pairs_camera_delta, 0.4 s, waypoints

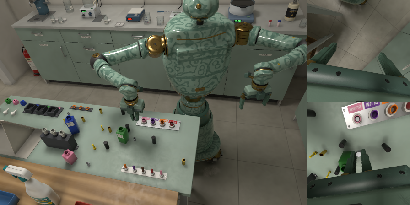R -96 81 1123, 8 72 69, 97 11 -22, 14. L 504 12 1103, 10 71 69, 99 -15 2, 110. Base. Camera 952, -9 -72 -69

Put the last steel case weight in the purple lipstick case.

R: position x=+73 y=-11 z=+58 rotation rx=+0.3 ry=+0.3 rz=-0.4 grip=-14 | L: position x=+0 y=+0 z=+0 | base forward=+0 left=+0 turn_left=+0.0
